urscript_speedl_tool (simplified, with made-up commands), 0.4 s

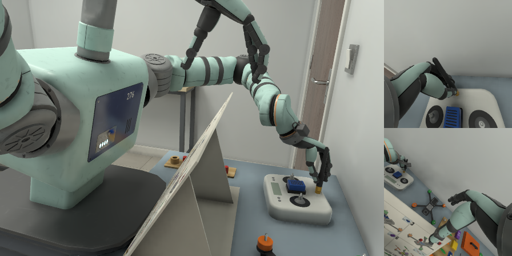R 41 45 396, -8 100 3, 96 8 -28, 81, tips 13 -10 103, 18 89 104, 3 90 105. L 325 325 622, 16 93 -34, -91 1 -42, 7, tips 12 -29 105, 20 -49 105, 6 -48 106. Base. Camera 402, 1 32 95, 100 -4 0

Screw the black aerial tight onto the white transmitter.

right: speedl(in_tool([0.001, 0.000, 0.000, 0.00, 0.00, 0.00]), a=5)
right: rq_move(0)
right: set_thumb([0.000, 0.000, 0.000])
right: set_index([0.000, 0.000, 0.000])
right: set_middle([0.000, 0.000, 0.000])
left: speedl(in_tool([-0.003, 0.000, 0.005, -0.55, -0.01, 1.32]), a=5)
left: rq_move(255)
left: set_thumb([0.000, 0.000, 0.000])
left: set_index([0.000, 0.000, 0.000])
left: set_middle([0.000, 0.000, 0.000])
set_base([0.000, 0.000, 0.000])
